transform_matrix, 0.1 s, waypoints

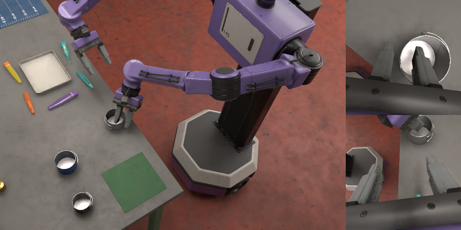R 587 -227 160, -12 72 -69, 99 16 0, 70. L 600 -41 37, 42 27 -87, 53 -85 0, 32. Camera 959 623 1214, -38 -41 -83, -82 56 9
right matrix: -0.114 0.987 -0.115 0.587 0.679 0.162 0.716 -0.227 0.726 0.003 -0.688 0.160; gripper: 0.070
left matrix: 0.733 0.533 0.422 0.600 0.460 -0.846 0.268 -0.041 0.500 -0.002 -0.866 0.037; gripper: 0.032

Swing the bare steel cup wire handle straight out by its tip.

right matrix: -0.114 0.987 -0.112 0.587 0.680 0.160 0.715 -0.227 0.724 0.005 -0.690 0.160
left matrix: 0.733 0.532 0.424 0.600 0.460 -0.847 0.268 -0.041 0.501 -0.001 -0.865 0.037
